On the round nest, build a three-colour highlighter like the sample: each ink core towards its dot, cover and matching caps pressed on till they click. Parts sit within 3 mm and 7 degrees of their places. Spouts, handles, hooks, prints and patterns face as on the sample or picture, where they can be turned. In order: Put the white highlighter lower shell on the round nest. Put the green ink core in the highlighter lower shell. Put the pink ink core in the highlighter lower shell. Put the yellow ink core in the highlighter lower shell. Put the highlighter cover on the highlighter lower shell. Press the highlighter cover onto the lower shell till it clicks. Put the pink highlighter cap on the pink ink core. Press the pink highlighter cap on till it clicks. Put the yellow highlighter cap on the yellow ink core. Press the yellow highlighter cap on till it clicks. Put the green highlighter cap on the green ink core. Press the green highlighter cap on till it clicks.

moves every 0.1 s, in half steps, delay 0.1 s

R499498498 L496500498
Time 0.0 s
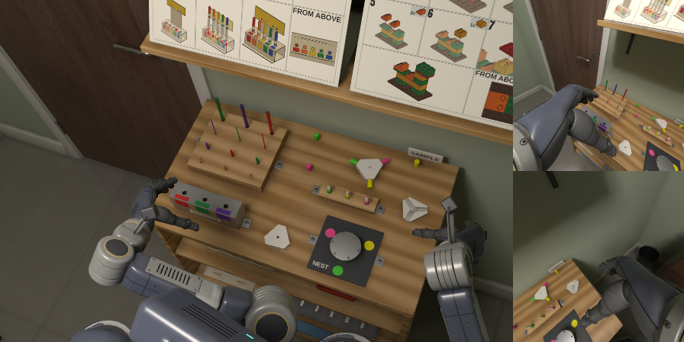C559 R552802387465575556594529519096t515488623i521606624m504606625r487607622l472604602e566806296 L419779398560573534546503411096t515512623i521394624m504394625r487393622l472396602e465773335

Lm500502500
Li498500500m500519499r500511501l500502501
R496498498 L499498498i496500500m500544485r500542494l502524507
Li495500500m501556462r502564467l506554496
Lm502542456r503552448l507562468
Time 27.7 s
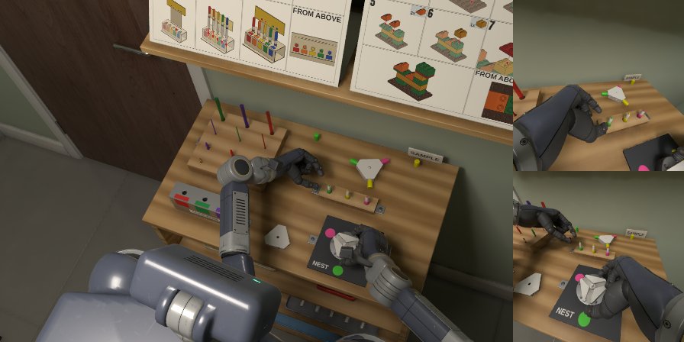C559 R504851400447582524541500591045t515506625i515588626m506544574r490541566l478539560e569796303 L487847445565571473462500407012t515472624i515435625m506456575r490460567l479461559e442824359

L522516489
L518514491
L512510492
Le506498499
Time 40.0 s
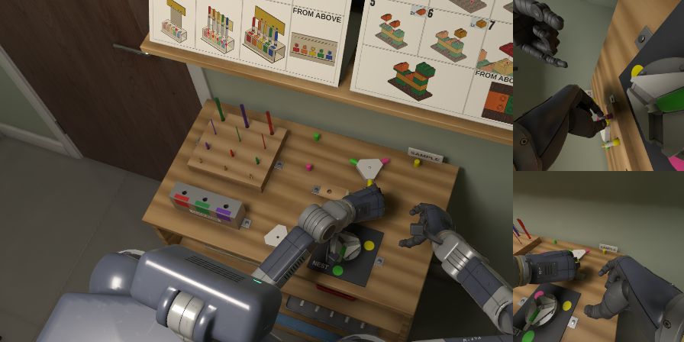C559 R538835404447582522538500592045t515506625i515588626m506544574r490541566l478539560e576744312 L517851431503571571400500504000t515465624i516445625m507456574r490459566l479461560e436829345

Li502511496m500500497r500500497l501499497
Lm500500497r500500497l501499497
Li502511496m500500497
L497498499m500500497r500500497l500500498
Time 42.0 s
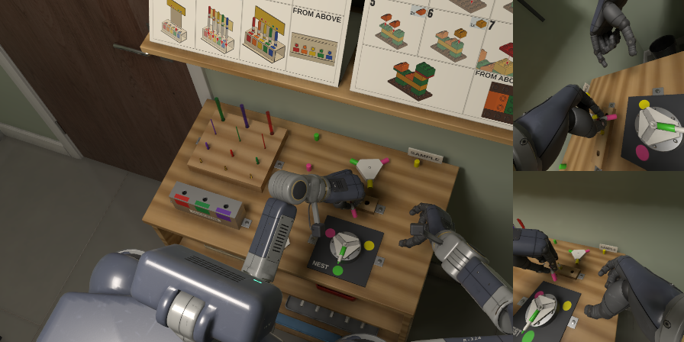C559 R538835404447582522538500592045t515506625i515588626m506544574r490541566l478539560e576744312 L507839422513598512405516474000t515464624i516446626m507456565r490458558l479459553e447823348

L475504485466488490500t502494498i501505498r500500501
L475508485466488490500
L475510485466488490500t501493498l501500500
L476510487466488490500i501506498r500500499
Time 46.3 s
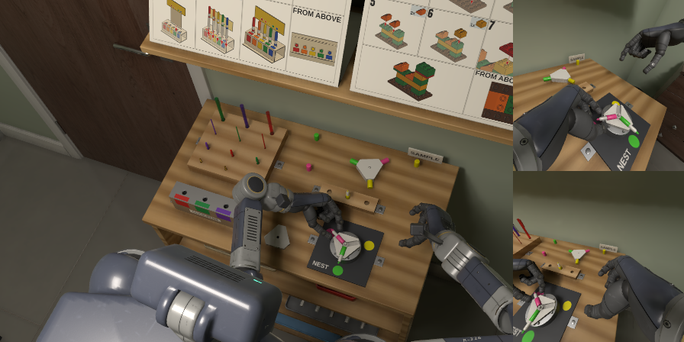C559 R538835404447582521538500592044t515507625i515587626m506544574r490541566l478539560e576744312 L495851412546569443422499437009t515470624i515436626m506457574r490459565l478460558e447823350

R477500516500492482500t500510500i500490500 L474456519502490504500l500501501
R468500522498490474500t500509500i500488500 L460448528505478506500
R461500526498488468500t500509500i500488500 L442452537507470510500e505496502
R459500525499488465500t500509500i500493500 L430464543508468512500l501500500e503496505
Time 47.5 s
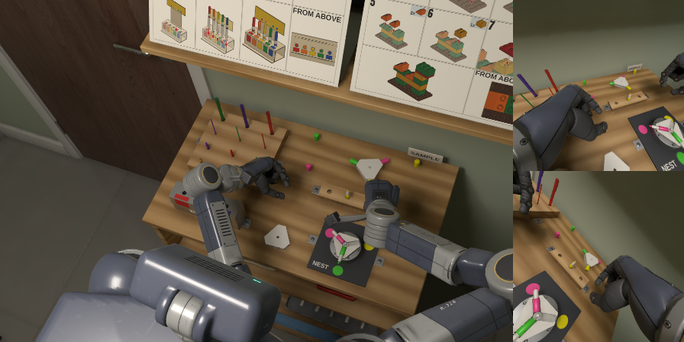C559 R518836419506599512507487599009t515530624i516564625m506544574r490540565l479539559e569753339 L466835434553582478462500408009t515470624i515436626m506457574r490459566l479461559e447822354

R459502526499486465500
R459502525499486465500
R460504524499486467500 L499498498
R463508525499486467500
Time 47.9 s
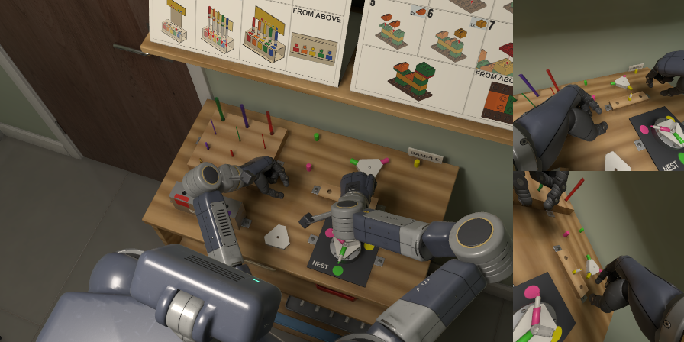C559 R511837425529595513493488599012t515528625i516566625m506544575r490541566l479539559e557750354 L465835434552582478462500407009t515470624i515436626m506457574r490459566l479461559e447823354

R463510525499486465500e433498555
R463512525499486465500e428504553
R466514526499488467500
R472520525499488470500e442528535
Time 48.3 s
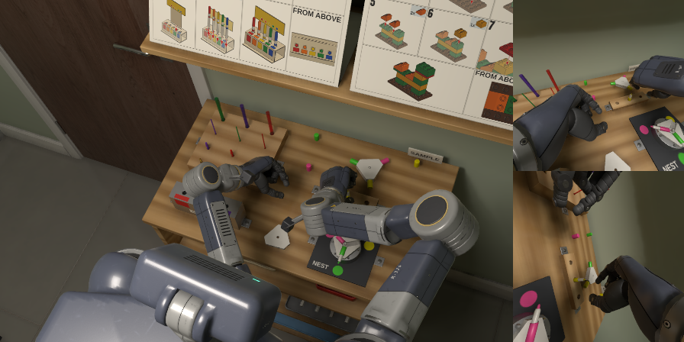C559 R504839431551584517480493598012t515528625i516566625m506544575r490541566l479539559e543750366 L465835434552582478462500408009t515470624i515436626m506457574r490459566l479461559e447822354

R479522521499488471500e462544523
R487522515499490476500e474546515
R494516510500492482500e486536509
R497510504499494489500e496528502
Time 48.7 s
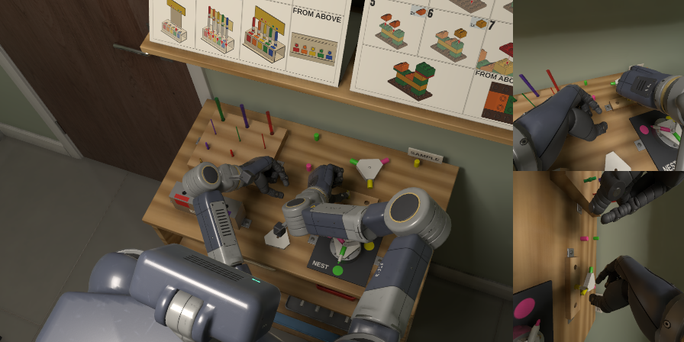C559 R501844436565573520472499596012t515528625i516566625m506544575r490541566l479539559e533758372 L465835434553582478462500408009t515470624i515436626m506457574r490459566l479461559e447823354

R500502500
hold
hold
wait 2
R501500497 L501498497
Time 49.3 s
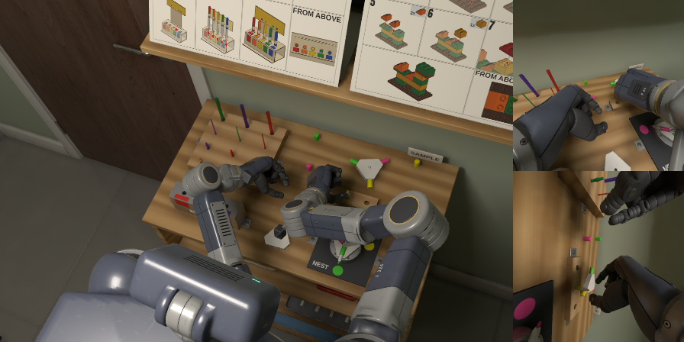C559 R501844436567571521470500595012t515528625i516566625m506544575r490541566l479539559e532762372 L466835434553582478462500408009t515470624i515436626m506457574r490459566l479461559e447823354

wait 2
R499498498
hold
R500500500
R504508500
R509516500
R512522501
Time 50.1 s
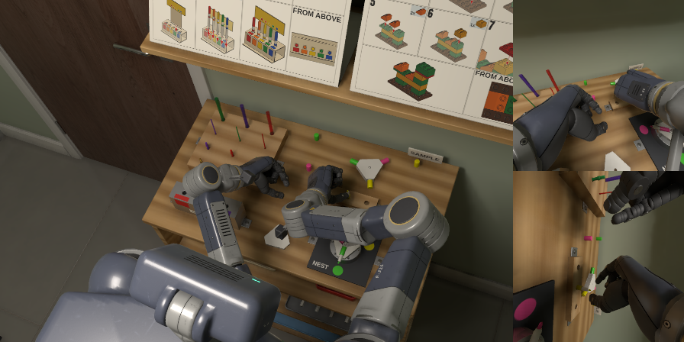C559 R501846436567571521470500595012t515528625i516566625m506544575r490541566l479539559e533762372 L466835434553582478462500408009t515470624i515436626m506457574r490459566l479461559e447823354

R512524501
R510520502
R507514501e506520495
R504506498
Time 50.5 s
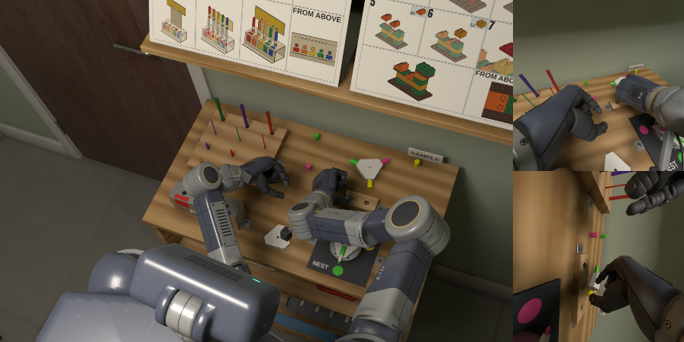C559 R504851437567571521470500595012t515528625i516566625m506544575r490541566l479539559e533766372 L466835434553582478462500408009t515470624i515436626m506457574r490459566l479461559e447823354

hold
hold
Rt501506500i500498501
Rt501507500i500497501
Rt500507500i500496500
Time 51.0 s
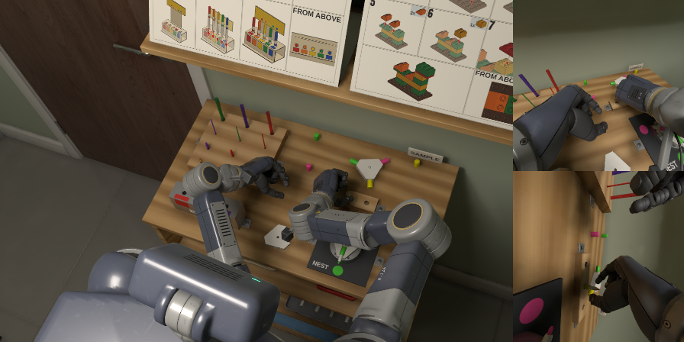C559 R504851437567571521470500595011t515529625i515566625m506544575r490541566l479539559e534767371 L466835434552582478462500408009t515470624i515436626m506457574r490459566l479461559e447822353

Rt500506500i500493500
Rt499505500i500493500
Rt500505500
Rt500506500i501493500
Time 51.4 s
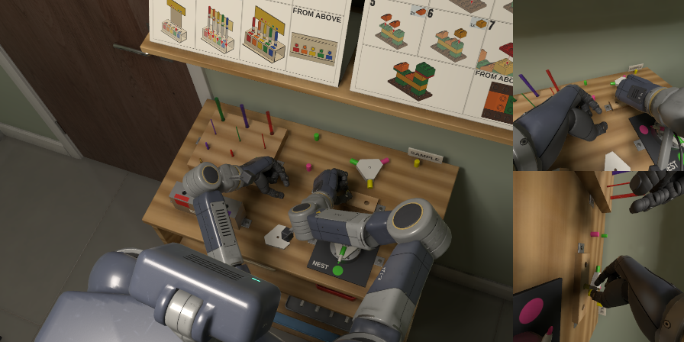C559 R504851437567571521470500595000t515537625i516559626m506543575r490541566l479539559e534767371 L466835434553582478462500408009t515470624i515436626m506457574r490459566l479461559e447822353

Rt501504498i501495498
Rt501507497i502490496m500500498r500500499l500500499
Rt501512495i502487495m500500497r500500497l500500497
Rt501513495m500500497l501500497
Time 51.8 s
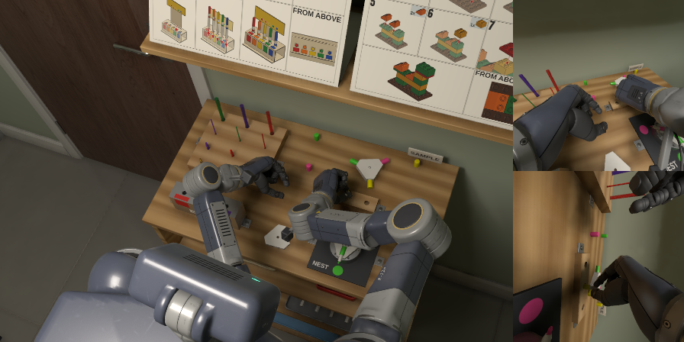C559 R504851437567571521470500595000t515538625i516557626m506544574r490541566l479539559e534767371 L466835434553582478462500408009t515470624i515436626m506457574r490459566l479461559e447822353

Ri502489496m500500497r500500497
Rm500500497r499500497l501501498
Ri502488495m500500497l500500498
Rm500500497r500500497l500500498
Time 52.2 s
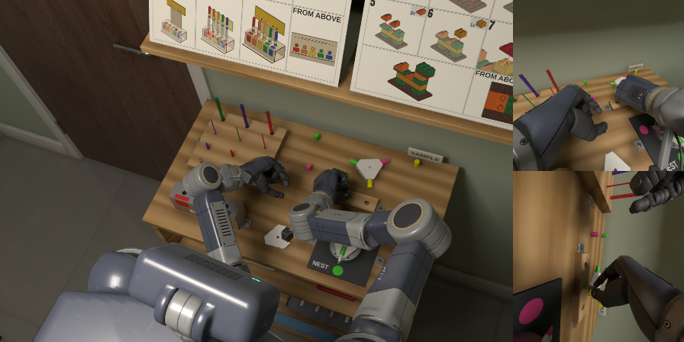C559 R504851437567571521470500595000t515539624i516556626m506544570r490540562l479540556e534767371 L466835434553582478462500408009t515470624i515436626m506457574r490459566l479461559e447822353

Rm500500497r500501497l500500498
R499486498
R501472497m500500497r500501497l500501498
R502464495499500507500
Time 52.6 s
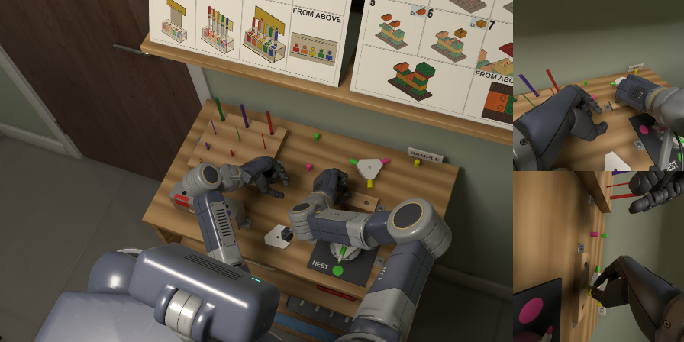C559 R504850437567571521470500595000t515539624i516556625m506544567r490541559l479540553e534767371 L466835434553582478462500408009t515470624i515436626m506457574r490459566l479461559e447822353

R504464489497502517500
R508466485493502528500t502512496m500501498r500501499l500501499e548470475 Le501502502
R510472480492502533500
R510476475492504535500
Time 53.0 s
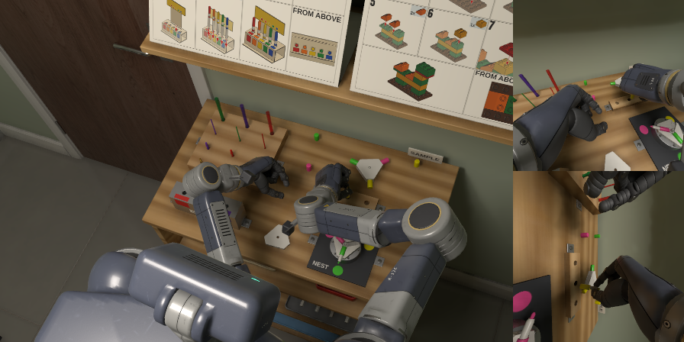C559 R505843436559579519471499596000t515539624i516556625m506544565r490542557l478541552e542761368 L466835434553582478462500408009t515470624i515436626m506457574r490459566l479461559e447822353

R510482471492504535500
R512486470491502536500
R512488470491502536500e551490450
R512492470492502535500e545494451
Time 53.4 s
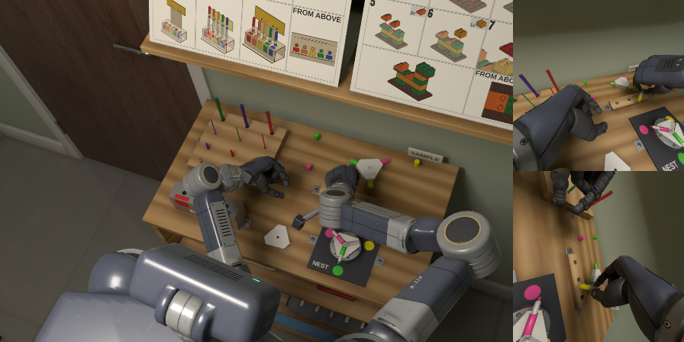C559 R506840430536592512473497596000t515539624i516556625m506545563r490542556l478541551e555758358 L466835434553582478462500408009t515470624i515436626m506457574r490459566l479461559e447822353

R511496468492502535500e545500447
R514496469492504535500e541504447
R514498469492504535500e535498449
R513502467491502536500e528500453
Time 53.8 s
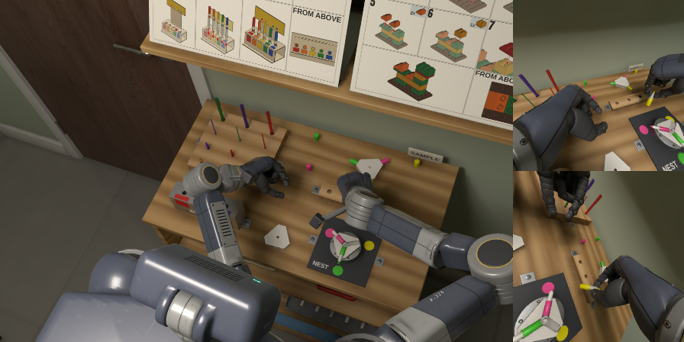C559 R508839423511599506476496597000t515539624i516556625m506545563r490542556l478541551e564758346 L466835434552582478462500408009t515470624i515436626m506457574r490459566l479461559e447823354

R511506468491502536500e526500454
R511508468491502536500e522498458
R512506470492504535500
R512512470492504533500
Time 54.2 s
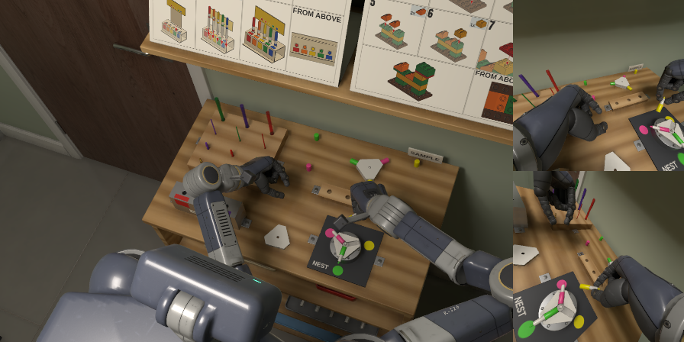C559 R510840416484599500479497598000t515539624i516556625m506545563r490542556l478541551e571757336 L466834434552582478462500408009t515470624i515436626m506457574r490459566l479461559e447822354

R510514471492504533500
R509516473492502535500
R509518473492502537500
R507520474491502536500
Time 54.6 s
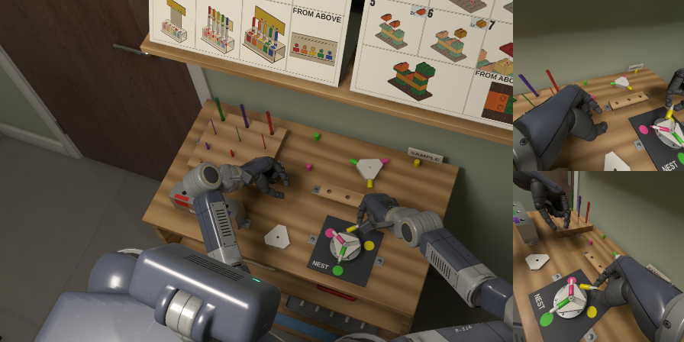C559 R512843410459591495483497598000t515539624i516556625m506545563r490542556l478541551e575769323 L466835434552582478462500408009t515470624i515436626m506457574r490459566l479461559e447822353

R506522477492502535500
R505522482494502529500e481574465 L497500499
R502520486494500525500e482554477
R502516490495500518500e487534491
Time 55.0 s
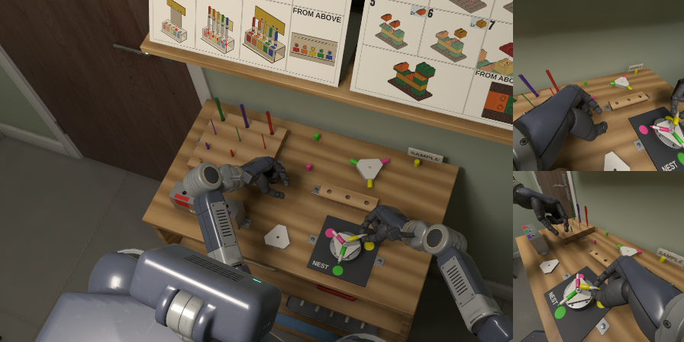C559 R513847405437577492485499599000t515539624i516556625m506545563r490542556l478541551e572789311 L466835434552582478462500408009t515470624i515436626m506457574r490459566l479461559e447822353

R500508496498500510500e489520496
Re496508500
R497500499500500500500
R499500498
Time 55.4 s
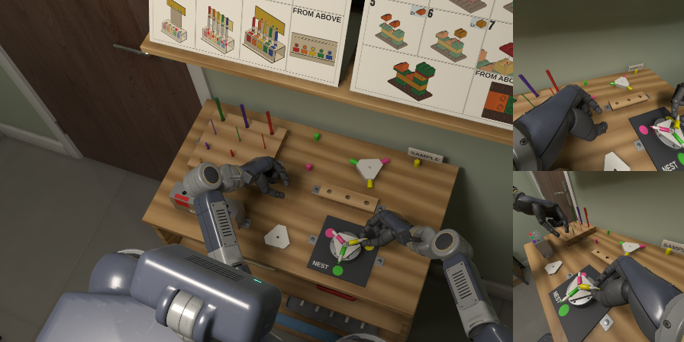C559 R514849404430571490485499599000t515539624i516556625m506545563r490542556l478541551e569795310 L466835434552582478462500408009t515470624i515436626m506457574r490459566l479461559e447822354

Rt503512496i502489496m500500499r499501499
hold
R497502499500504500500
R496504497498508501500
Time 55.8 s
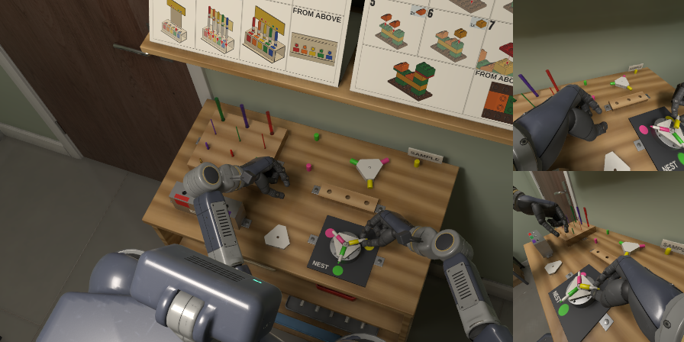C559 R514849404430571490485499599000t515539624i516556625m506545563r490543556l478542551e569795310 L466835434552582478462500408009t515470624i515436626m506457574r490459566l479461559e447823354

R496504497499510503500
R498506496499510503500
R496508497498508501500
R497508499
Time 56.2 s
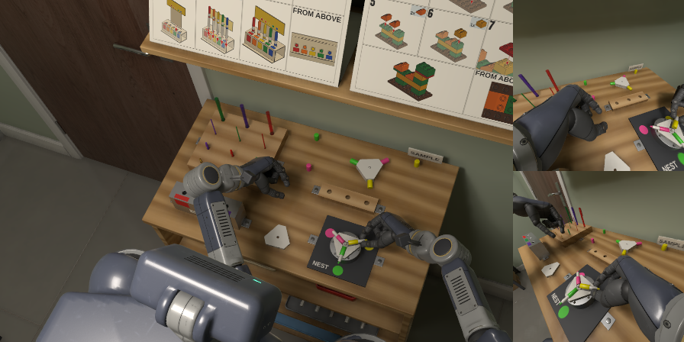C559 R514850404428570494492500600000t516539624i516556625m506545563r490543556l478542551e569796307 L466835434552582478462500408009t515470624i515436626m506457574r490459566l479461559e447823354

R497508499
R497506499
hold
Rt502509497i501492497
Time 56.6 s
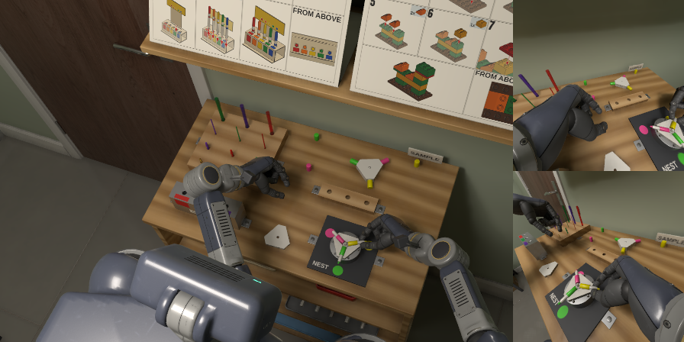C559 R513852404428569495494501600000t516539624i516556625m506545563r490543556l478542551e569797307 L466835434552582478462500408009t515470624i515436626m506457574r490459566l479461559e447823354

Rt500503499i500497499
Rt500499500i500501500
Rt500498500i500502500
Rt500497500i500503500
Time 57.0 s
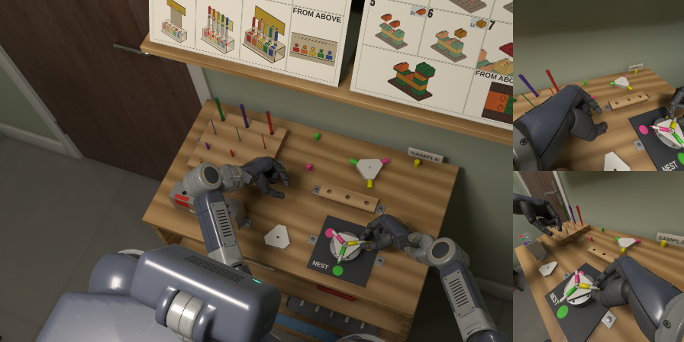C559 R513852404428570495494501600000t515538624i516557626m506545563r490543556l478542551e569797307 L466835434552582478462500408009t515470624i515436626m506457574r490459566l479461559e447823354

Rt500496500i499504500
Rt500494500i499505500m500499505r500498504l500499502
Rm500499504r500499504l501498505
Ri500502500m500499508r500498507l500499504
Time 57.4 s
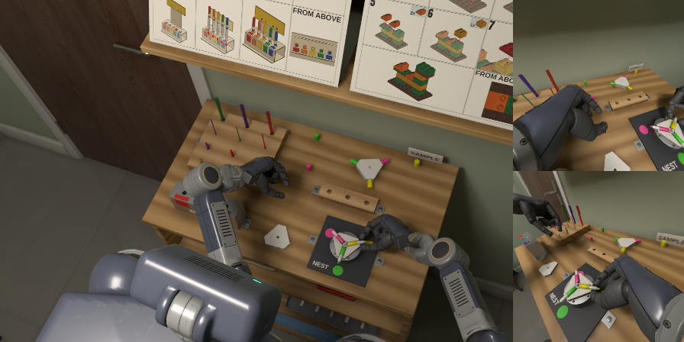C559 R513852404428570495494501600005t515533624i515561626m506545563r490542556l478541552e569797307 L466835434552582478462500408009t515470624i515436626m506457574r490459566l479461559e447823354

Rm500500505
Rr500500504l501499503
Rm500500502r500500502
Rm500500502r500500502l501499503
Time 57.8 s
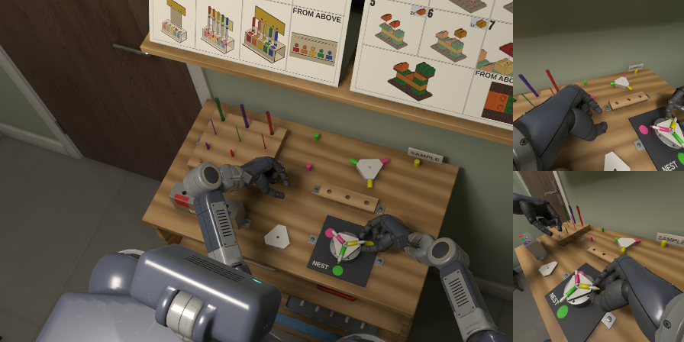C559 R513852404428570495494501600008t515530624i516564626m507544571r490541564l478539557e569797307 L466835434552582478462500408009t515470624i515436626m506457574r490459566l479461559e447823354

Rm500500502r500500502
Rm500500502r500500502
Rl500500501
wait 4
R500492500
R502486499
R502488499e492514493
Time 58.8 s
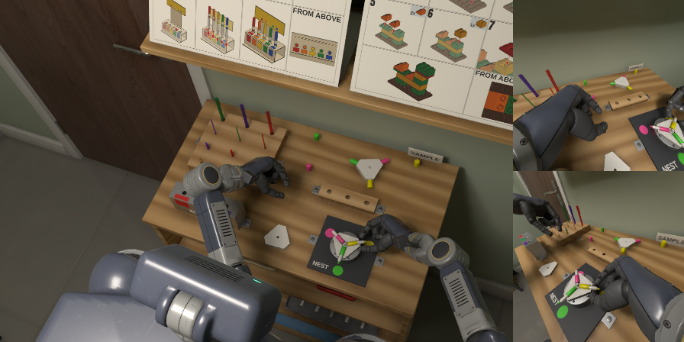C559 R514852404428570495494501600008t515530624i516564626m507544574r490541566l478539560e569796307 L466835434552582478462500408009t515470624i515436626m506457574r490459566l479461559e447823354

Re475542485
Re466556485
Re461558488
Re455556491
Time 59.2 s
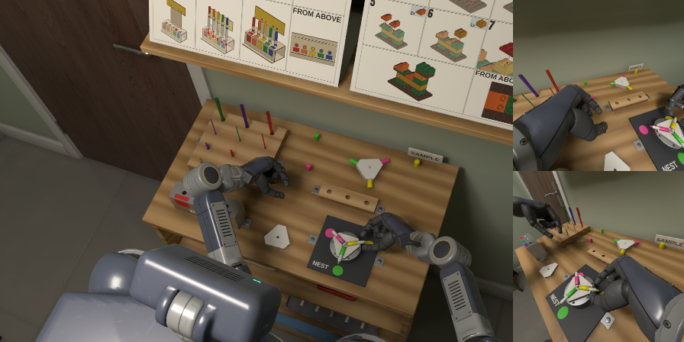C559 R514851404428570495494501600008t515530624i516564626m507544574r490541566l478539560e565803304 L466835434552582478462500408009t515470624i515436626m506457574r490459566l479461559e447823354

Re453554494
R497490499t500492500i500508500e459542498
R496472502501502497500t500483500i500516500e481518502
R480462505501504497500t500476500i500524500
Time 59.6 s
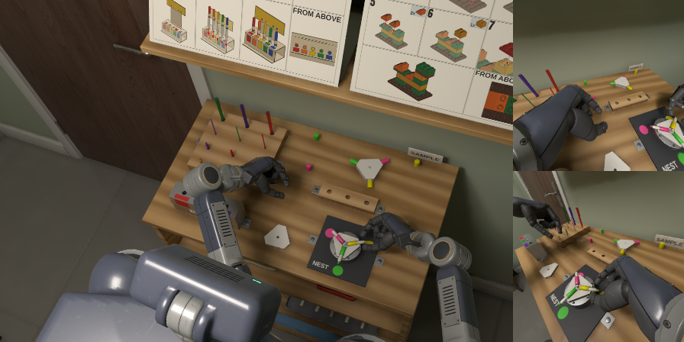C559 R514850404428569495494501600010t515529624i516565626m507544574r490541566l478539560e555814303 L466835434552582478462500408009t515470624i515436626m506457574r490459566l479461559e447823354

R456464510500506496500
R435474512499508494500m500500501
R424484513500510491500
R421492512500510491500
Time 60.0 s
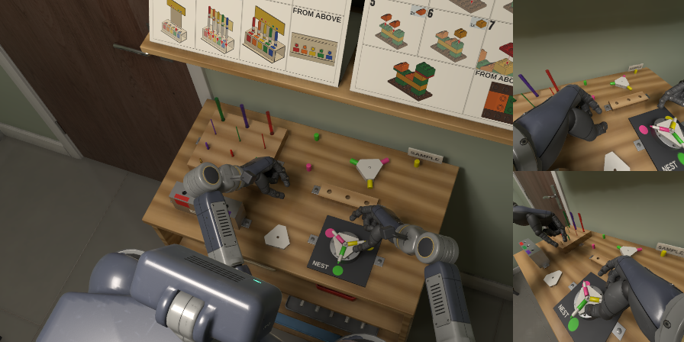C559 R506843406431572498498501600045t515506625i515588626m507544574r490541566l478539560e555814304 L466835434552582478462500408009t515470624i515436626m506457574r490459566l479461559e447822353

R420498510501510493500e493506530
R420502510499510494500
R421506512499510494500
R423512511501510493500
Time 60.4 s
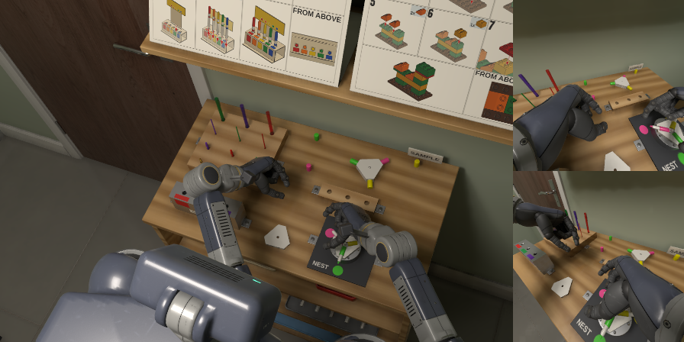C559 R489843409435576503506501600046t515505624i515589626m507544574r490541566l478539560e553816310 L466835434552582478462500408009t515470624i515436626m506457574r490459566l479461559e447823354

R425516510501510493500
R429520510499510494500
R433524508498510492500
R444526507501508493500e459518525
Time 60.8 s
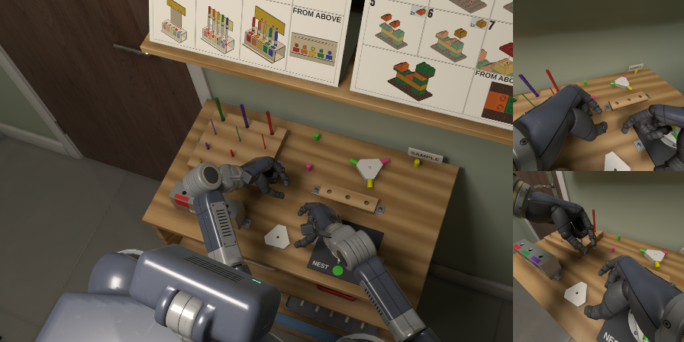C559 R473846412439579507513501599046t515505624i515589626m507544575r490541566l478539560e543822317 L466835434552582478462500408009t515470624i515436626m506457574r490459566l479461559e447823354

R456524506502506495500
R470520503500504496500
R480514501
R491508500502502499500
